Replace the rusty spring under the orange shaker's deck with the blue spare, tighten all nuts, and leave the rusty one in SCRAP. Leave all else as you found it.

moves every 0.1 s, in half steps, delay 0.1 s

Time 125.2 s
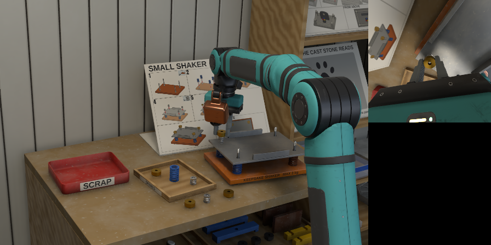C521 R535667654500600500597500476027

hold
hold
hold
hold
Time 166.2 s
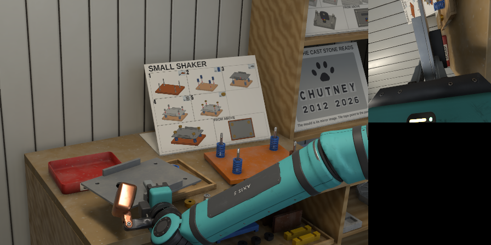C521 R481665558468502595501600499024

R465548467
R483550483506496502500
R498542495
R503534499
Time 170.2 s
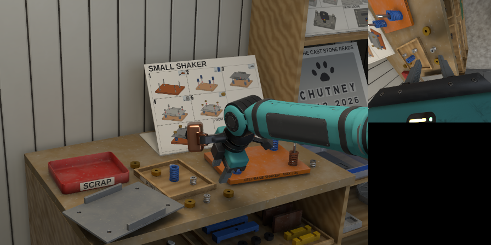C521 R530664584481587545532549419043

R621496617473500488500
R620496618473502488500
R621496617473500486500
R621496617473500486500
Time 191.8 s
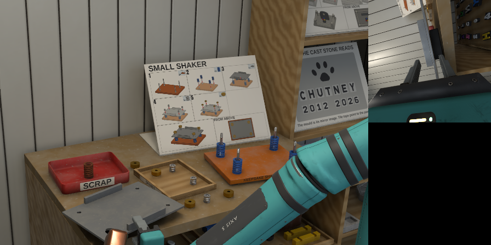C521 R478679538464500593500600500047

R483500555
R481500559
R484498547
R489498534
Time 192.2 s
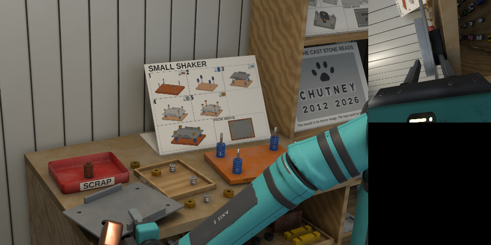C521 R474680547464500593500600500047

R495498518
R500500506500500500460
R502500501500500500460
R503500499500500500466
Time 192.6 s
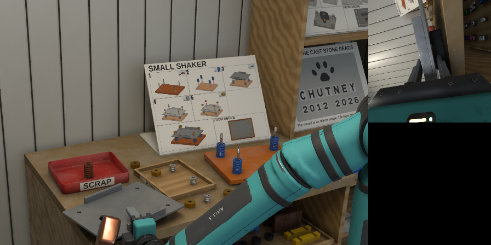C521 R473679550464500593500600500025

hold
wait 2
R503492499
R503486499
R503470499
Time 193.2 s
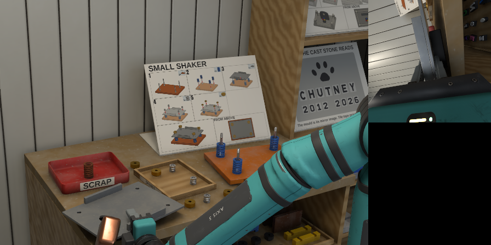C521 R473679550464501593500600500024

R506456502
R512440509
R523436519507502503500
R541434537507506503500
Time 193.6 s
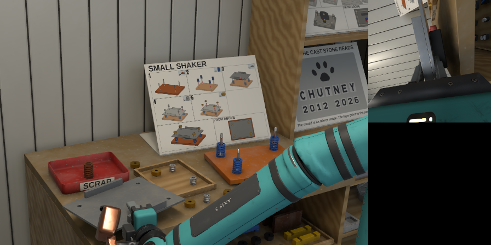C521 R474673551464503593501600497024

R560440555507510503500
R576446571507512503500
R586454581506512502500
R593456587506512502500
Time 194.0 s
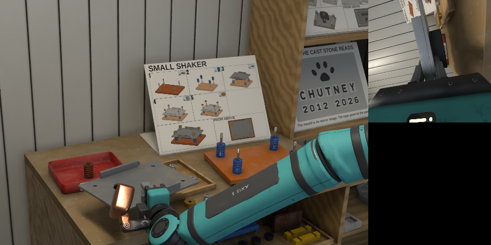C521 R483664560469503595501600498024

R596456587506514502500
R599456588508514502500
R596456587508514502500
R597458589506514501500
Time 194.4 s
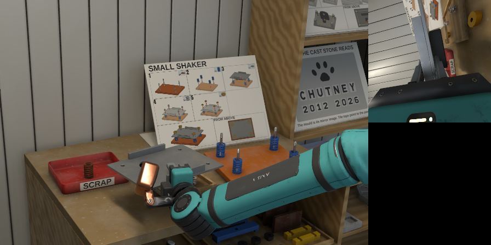C521 R498658575475503597501600498024

R596458589506514501500
R597464589506514501500
R596468590508514502500
R599478591506514501500
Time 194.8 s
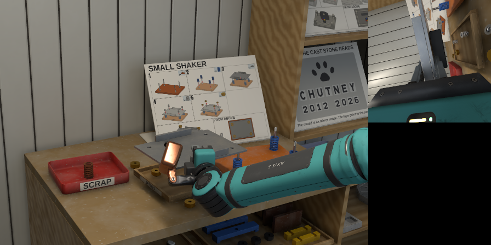C521 R514652590483503598501600497024

R599486591506514501500
R600492593506514503500
R599494593506514501500
R601494593506516501500
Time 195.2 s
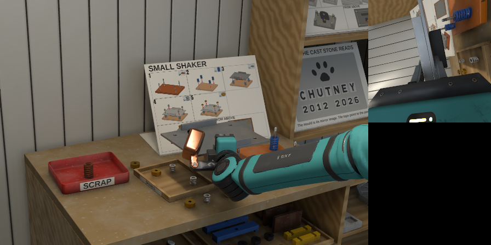C521 R530651606490503599500600497024

R600496593506516501500
R600496593506516500500
R599494592506514502500
R592498586506512500500
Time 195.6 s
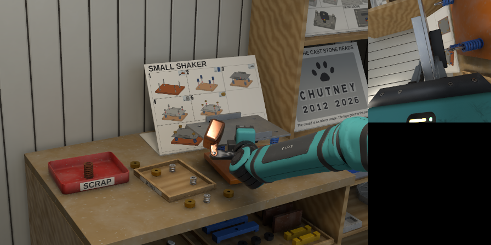C521 R546650622499503600500600497024

R582504576506512500500
R565512559
R545522540506506502500
R527526523
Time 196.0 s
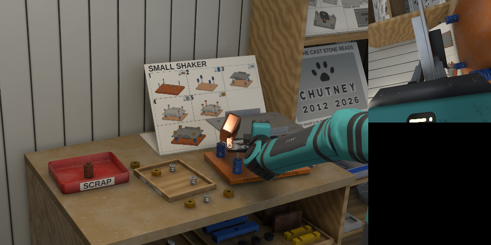C521 R559652634505503600501600497024

R513528509
R506522504506502500500
R502516500508502500500
hold
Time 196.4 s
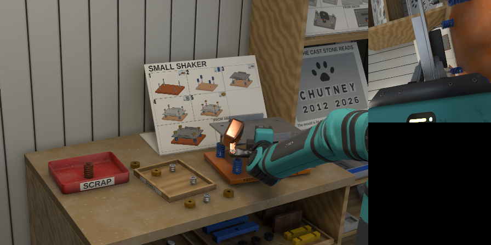C521 R561657636506503600500600497024

R502498500510500499500
hold
hold
R504494502508500500500
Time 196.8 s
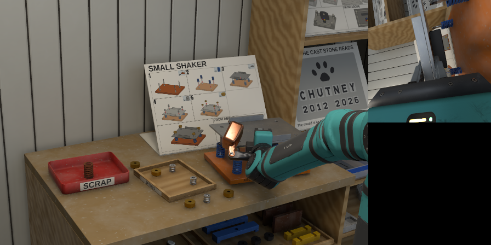C521 R561658636506501600500600499024

hold
hold
R504498500
hold
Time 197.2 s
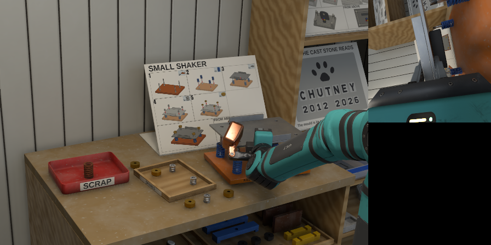C521 R561658636506500600500600500024

R504504500
R504508500
R504516500
R502522500
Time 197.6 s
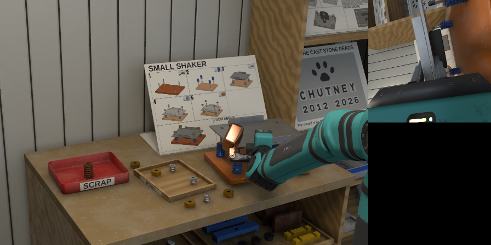C521 R561659636506500600500600500024

R502524500
R502522502
R502514502
R502508502
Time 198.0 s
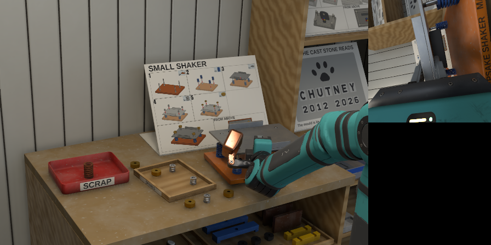C521 R561664636506500600500600500024

R502502500
R502498498
R504496498
R506496498
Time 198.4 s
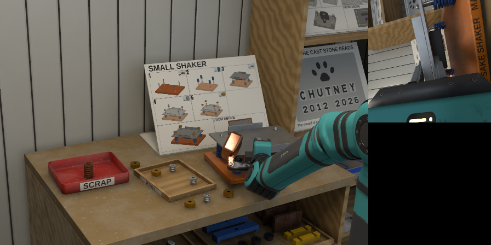C521 R561666636506500600500600500024

hold
R506498502
hold
R504498504
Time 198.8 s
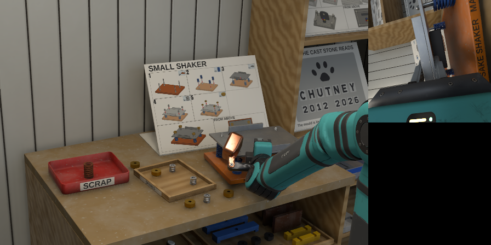C521 R561666636506500600500600500024

R502496504
R500496502
R500496500
R502498498
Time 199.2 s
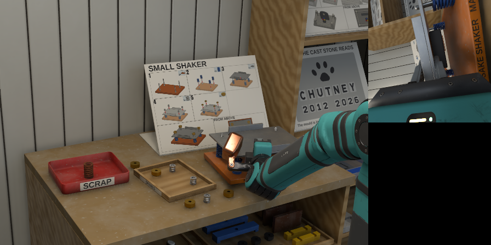C521 R561666636506500600500600500024

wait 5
R504494500
hold
hold
R504502500
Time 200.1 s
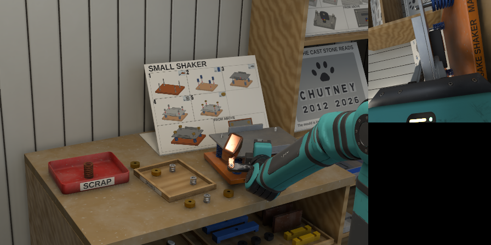C521 R561666636506500600500600500024

R504510500
R504516500
R502518500
R502512500
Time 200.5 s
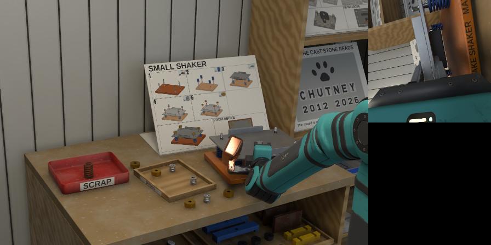C521 R561669636506500600500600500024

R502508502
hold
hold
hold
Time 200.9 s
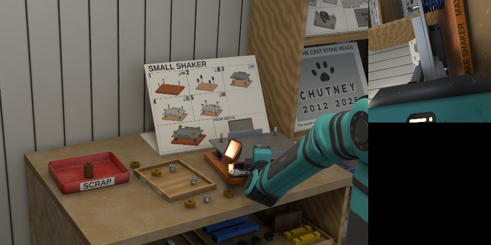C521 R561671636506500600500600500024

hold
R502498500500500500522
hold
hold
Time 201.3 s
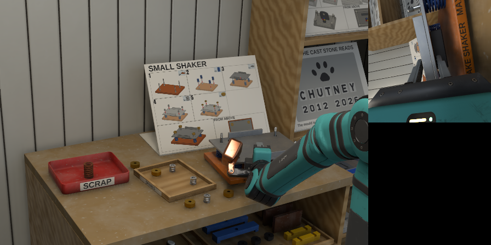C521 R561670636506501600500600499044

hold
R503502492
R502502474
R501500452
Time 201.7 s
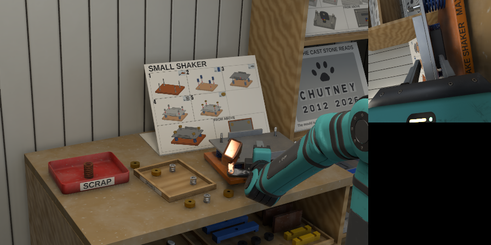C521 R561671635506500600500600500046

R500500432
R499502426
R500502434
R489504449496500500500
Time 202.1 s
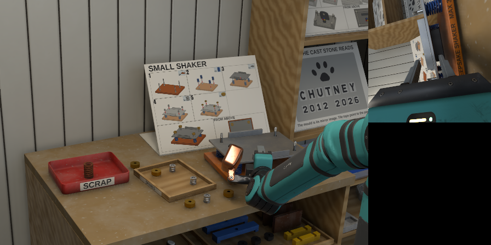C521 R561670624506500600500600500046

R469504456488500501500
R439506456476500502500
R407508452464500502500
R389510456454500503486
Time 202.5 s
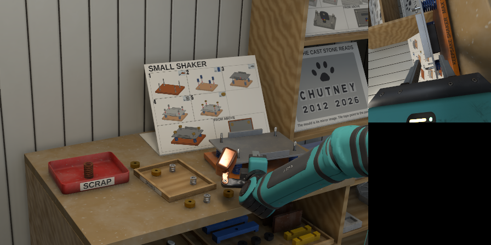C521 R554671616507508599500600492046

R395512468448500504500
R412514481444500504500
R431514492444500505500
R446514499442500505500
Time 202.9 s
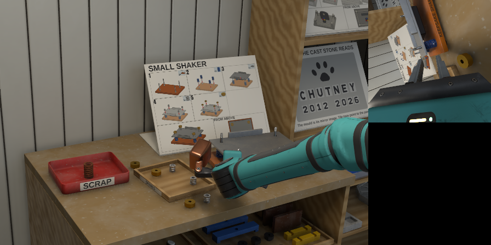C521 R537673611507537593498593463032

R458512504442500506500
R467512508442500506500
R465512508440500505500
R463514507436500506500
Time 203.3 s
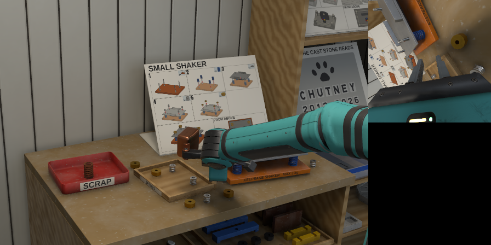C521 R529675611506565576495576435032

R458512507431500506500
R451512506421500505500
R444512506412500507500
R442514505412500509500
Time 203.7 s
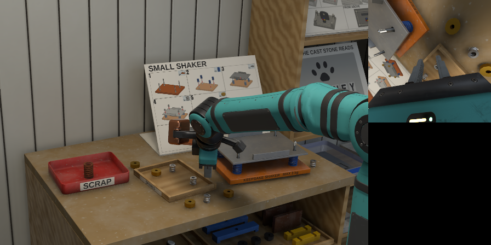C521 R522677613504590544493544410032

R450516503420500509500
R468518500444500506500
R486520499468502502500
R498518498
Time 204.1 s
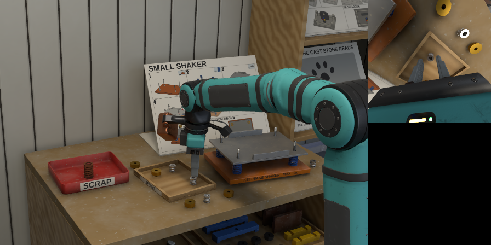C521 R513680614500600503493503400032

hold
hold
hold
hold
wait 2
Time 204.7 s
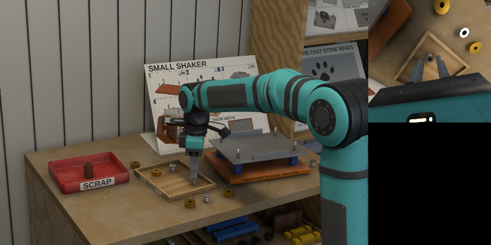C521 R513681613500600500492500400032

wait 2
E508501
E531503
E565506
E600509
E624511
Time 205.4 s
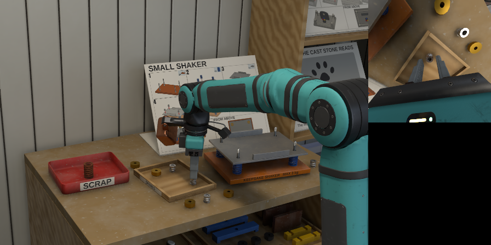C521 R513681613500600500492500400032

E632512
E621511
E592508
hold
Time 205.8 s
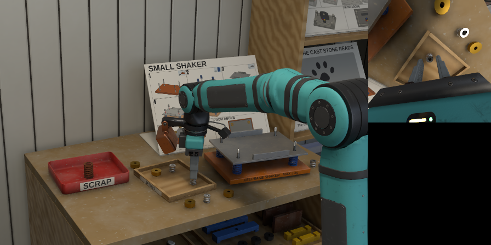C521 R513681613500600500492500400032

hold
hold
hold
hold
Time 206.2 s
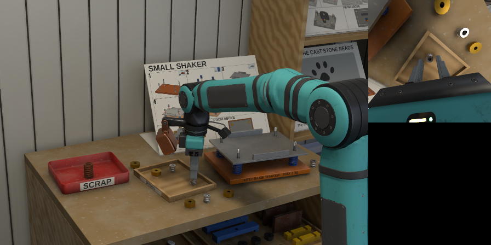C521 R513681613500600500492500400032

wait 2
R502516500
R502530502
R502538502
R502532500
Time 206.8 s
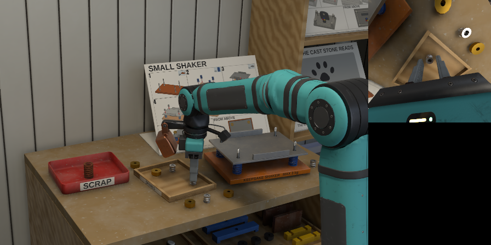C521 R513684614500600500492500400032

R502520498
R502508500500498502468
R502502500
hold
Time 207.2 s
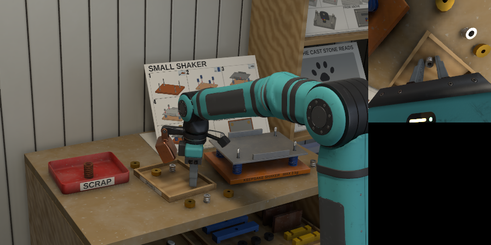C521 R513688613500600500492500400019

R504500500
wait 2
R504488500
R506472502
R525446510
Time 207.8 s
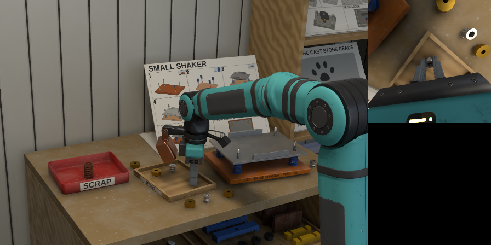C521 R513688613500600500492500400018

R550424518
R578410530500498500500
R597404537500496500500
R612412544500496498500
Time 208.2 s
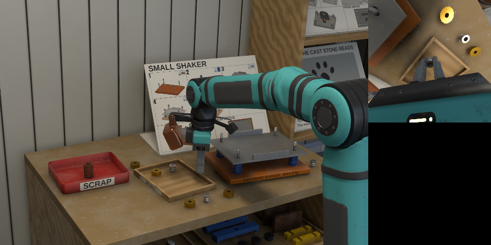C521 R519676616499600500493500400018

R619424546500496498500
R611446544500496498500
R594468537
R559492523
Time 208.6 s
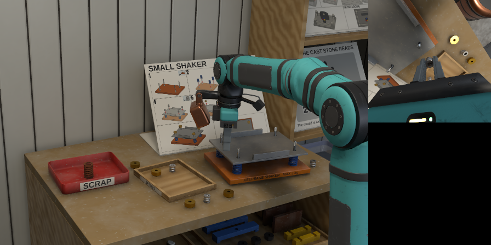C521 R538663623499600500495500400018

R530508511
R510512502
R504508500500498500500
hold
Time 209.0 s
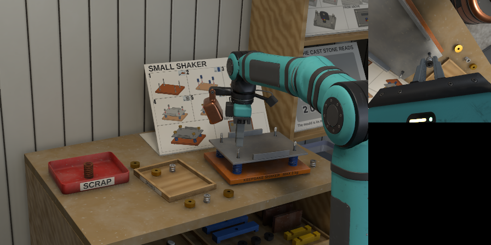C521 R545662626500600500496500400018

hold
hold
R502504500
R502508502
R502514502
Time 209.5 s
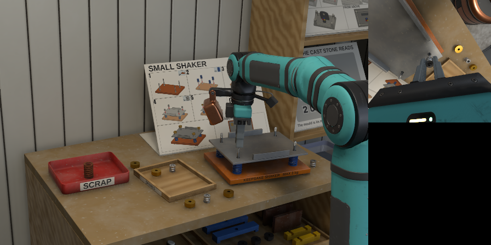C521 R545663626500600500497500400018

R502520502
R504534500
R504546500
R504544500
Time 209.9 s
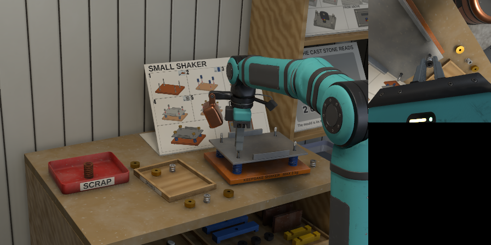C521 R545666626500600500497500400018

R502532500
hold
hold
hold
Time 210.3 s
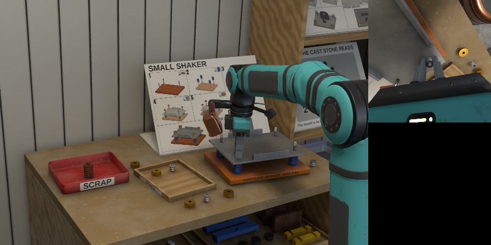C521 R545672626500600500497500400018

R502502500500500500514
hold
hold
hold
